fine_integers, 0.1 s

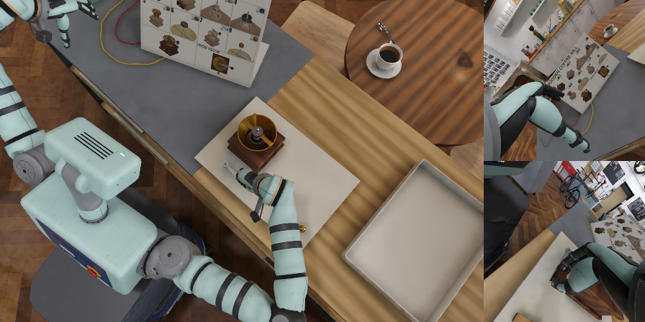R 412 -259 69, 0 0 -100, 23 97 0, 16, tips 13 24 104, 18 51 105, 3 53 105. L 445 246 371, 0 0 -100, -100 0 0, 81, tips 13 10 103, 18 -89 104, 3 -90 105. Base. Camera 199 -383 1073, 25 17 -95, 56 -83 0
41158,-25864,6857,3605,31205,31,1568,1262,2358,10401,1777,5114,10540,284,5258,10478,44542,24575,37135,22211,-22192,-15,8060,1270,1032,10331,1783,-8903,10426,342,-8952,10525,0,0,0

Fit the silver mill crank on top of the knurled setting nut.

41143,-25741,12109,3470,31230,36,66,1364,3581,10064,1709,4151,10221,321,4795,10290,44500,24605,37139,22214,-22196,-6,8060,1270,1032,10332,1783,-8903,10426,342,-8952,10525,-1,-7,-2
